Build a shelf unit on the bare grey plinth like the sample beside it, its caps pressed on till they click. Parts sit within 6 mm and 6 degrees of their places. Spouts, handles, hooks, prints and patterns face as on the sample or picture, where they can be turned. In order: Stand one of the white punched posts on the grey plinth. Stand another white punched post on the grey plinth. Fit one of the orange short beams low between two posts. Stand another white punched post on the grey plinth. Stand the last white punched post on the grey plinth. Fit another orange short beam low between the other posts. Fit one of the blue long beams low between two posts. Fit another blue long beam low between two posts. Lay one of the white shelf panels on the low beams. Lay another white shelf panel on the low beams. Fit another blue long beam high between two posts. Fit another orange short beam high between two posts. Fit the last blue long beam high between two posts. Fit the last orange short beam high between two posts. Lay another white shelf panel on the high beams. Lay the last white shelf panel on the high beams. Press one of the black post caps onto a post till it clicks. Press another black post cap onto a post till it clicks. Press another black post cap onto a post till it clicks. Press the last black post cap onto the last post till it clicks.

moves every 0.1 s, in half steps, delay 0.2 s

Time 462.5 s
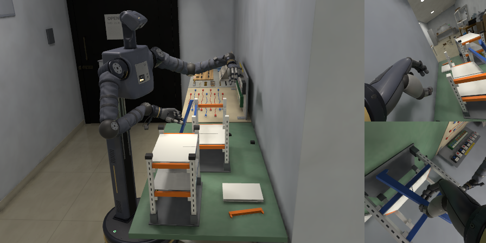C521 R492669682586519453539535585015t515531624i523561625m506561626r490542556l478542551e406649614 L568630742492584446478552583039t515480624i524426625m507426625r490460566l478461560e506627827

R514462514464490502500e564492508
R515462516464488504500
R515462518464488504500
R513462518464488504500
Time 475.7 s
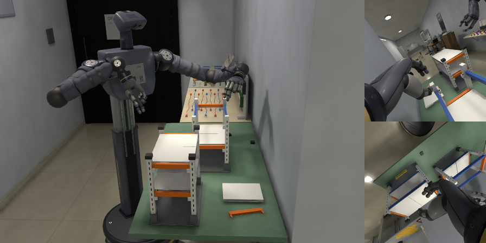C521 R431620602533550420529575559040t515519624i524574625m506574626r490540566l479539560e344606612 L543630648462584460529552580039t515480624i524426625m507426625r490460566l478461560e541627758

B500500418
B500500420
B500500423
B500500427
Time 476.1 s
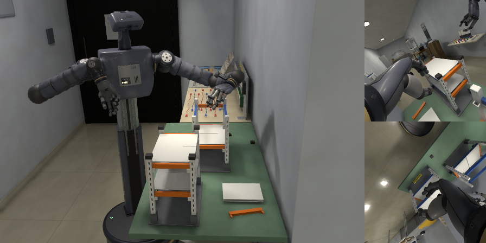C521 R402620600516550415542575552040t515519624i524574625m506574626r490540566l479539560e316606632 L522630621454584469546552572039t515480624i524426625m507426625r490460566l478461560e543627725

B500500431
B500500436
B500500442
B500500448
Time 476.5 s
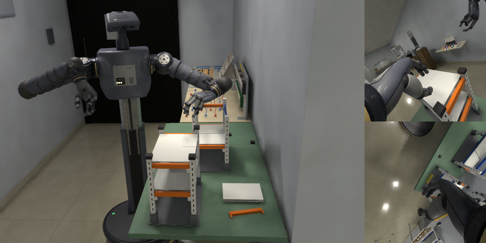C521 R374620604497550414552575542040t515519624i524574625m506574626r490540566l479539560e297606653 L495629600449584480560551561039t515480624i524426625m507426625r490460566l478461560e538627697

L502500502 B500500455
B500500463
R504500499 B500500471
B500500479
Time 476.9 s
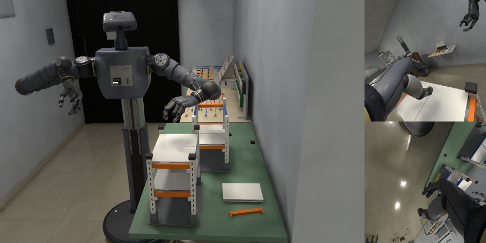C521 R355620611485550415557575534040t515519624i524574625m506574626r490540566l479539560e287606670 L474629589447584487569551551039t515480624i524426625m507426625r490460566l478461560e532627679

L504500501 B500500487
R502498500
B504500500
B512500501
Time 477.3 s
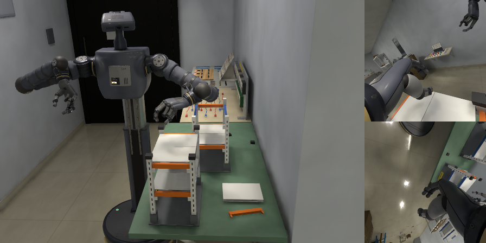C521 R351620612482550415558575532040t515519624i524574625m506574626r490540566l479539560e284606675 L470629587446584489570552549039t515480624i524426625m507426625r490460566l478461560e529627674

B520500501
R499504492502500500500 B527500500
B535500500
B542500500
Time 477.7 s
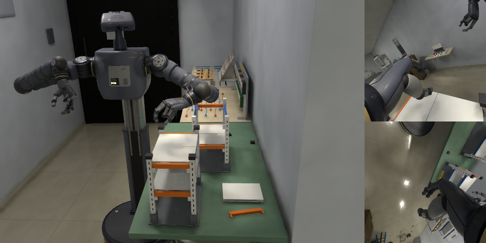C521 R351620606482550415558575532040t515519624i524574625m506574626r490540566l479539560e283606667 L470629580446584489570552549039t515480624i524426625m507426625r490460566l478461560e528627667

B548500500
B553500500
B558500500
B563500500
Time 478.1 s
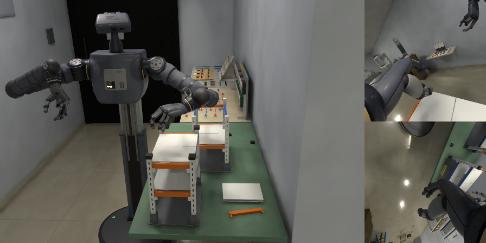C521 R348620585482550416558575532040t515519624i524574625m506574626r490540566l479539560e281606647 L467629559446584489570552549039t515480624i524426625m507426625r490460566l478461560e526627646

R499502496 B566500500
B569500500
B571500500
B571500499
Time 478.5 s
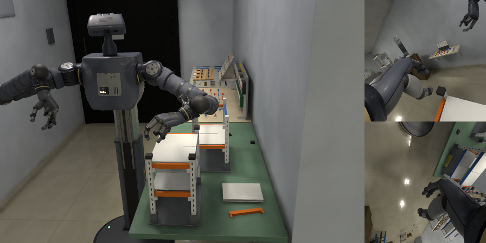C521 R345620556482551416558575532040t515519624i524574625m506574626r490540566l479539560e278606619 L464630531446584489570552549039t515480624i524426625m507426625r490460566l478461560e523627618

B571500499
B570500500
B569500500
B566500500
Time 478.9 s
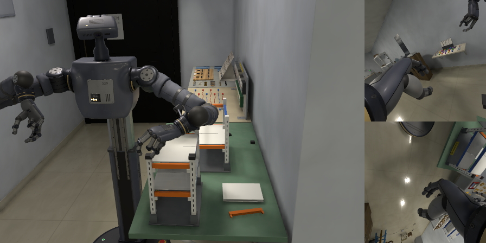C521 R342620526482551416558575532040t515519624i524574625m506574626r490540566l479539560e275606588 L461630500446584489570552549039t515480624i524426625m507426625r490460566l478461560e520627587

B563500500
B558500500
B553500500
B548500500
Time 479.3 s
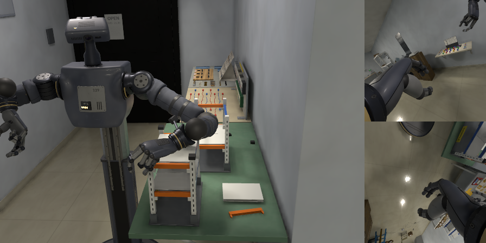C521 R339620498482551416558575532040t515519624i524574625m506574626r490540566l479539560e272606561 L458630472446584489570551549039t515480624i524426625m507426625r490460566l478461560e517627560

B542500500
B534500500
B527500500
B520500500
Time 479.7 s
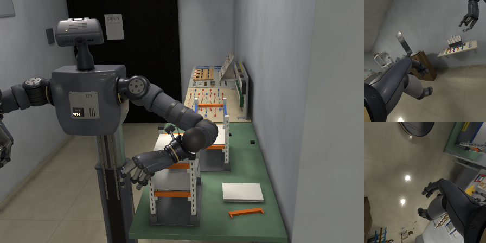C521 R337620478482551416558574532040t515519624i524574625m506574626r490540566l479539560e270606542 L456630452446584489570551549039t515480624i524426625m507426625r490460566l478461560e515627542

B512500499
B504500500
B500500506
B500500515
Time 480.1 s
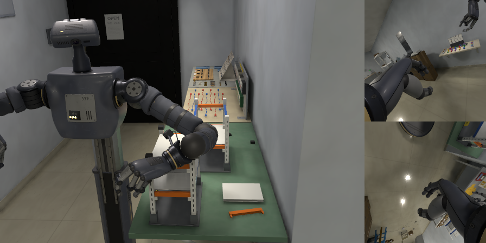C521 R337620474482551416558574532040t515519624i524574625m506574626r490540566l479539560e270606536 L455630447446584490570551549039t515480624i524426625m507426625r490460566l478461560e515627536

B500500526
R504500497 L504502497500498500500 B500500536
L506502497 B500500545
R504500499 L504500501 B500500553
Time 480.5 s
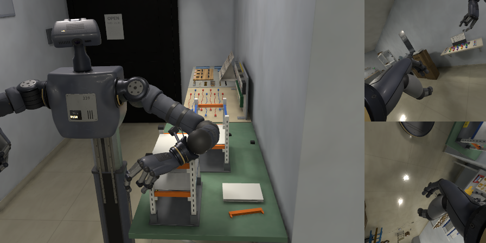C521 R345620471488551415556575536040t515519624i524574625m506574626r490540566l479539560e274606528 L465629453447584485567551554039t515480624i524426625m507426625r490460566l478461560e519627544

B500500560
R502498502 L501498504 B500500567
B500500572
B500500576
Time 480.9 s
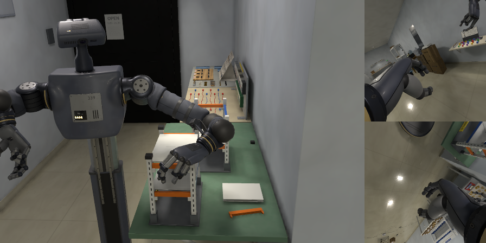C521 R372620463505551414548575547040t515519624i524574625m506574626r490540566l479539560e288606508 L493629471452584475554552567039t515480624i524426625m507426625r490460566l478461560e526627568

L502502502 B500500579
R500500502 B500500581
B500500581
R500500502500498500500 B500500579
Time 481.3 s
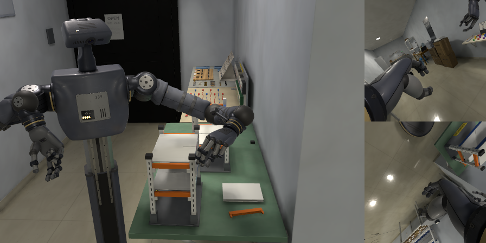C521 R405620462525551418535575557040t515519624i524574625m506574626r490540566l479539560e312606485 L521630498459584464537552578039t515480624i524426625m507426625r490460566l478461560e529627600

B500500577
R498500500 B500500574
B500500569
B500500563
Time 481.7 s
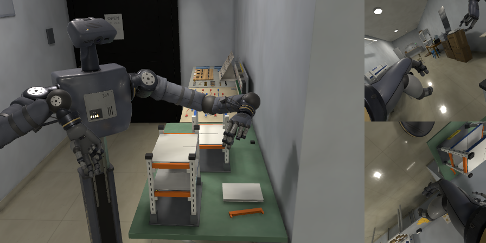C521 R435620468544551426521575563040t515519624i524574625m506574626r490540566l479539560e340606469 L540630530468584455518552584039t515480624i524426625m507426625r490460566l478461560e524627631

R498498500 L498498498 B500500555
B500500547
R498500498 B500500539
L497500496 B500500530
